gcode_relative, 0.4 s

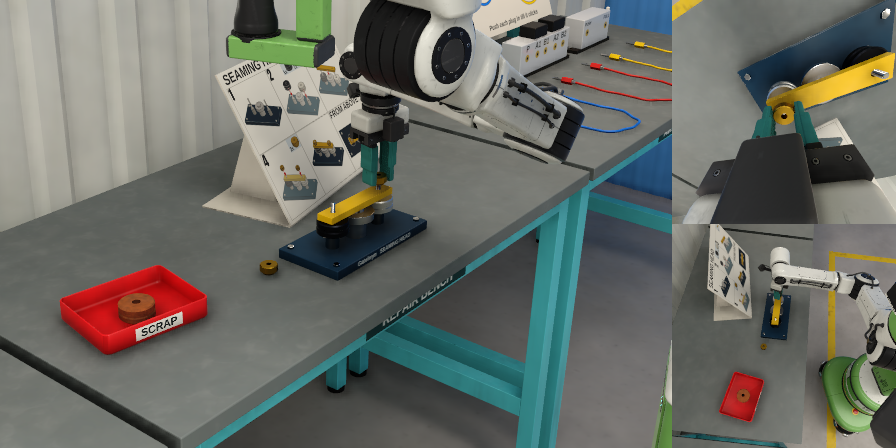R 512 -467 109, 0 0 -100, 51 86 0, 29. Base. Camera 28 1107 797, 30 -85 -43, -94 -34 1

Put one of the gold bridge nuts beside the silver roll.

G91 G1 X0.2 Y-0.1 Z-8.0 A0.0 B0.0 C0.0 S19.5
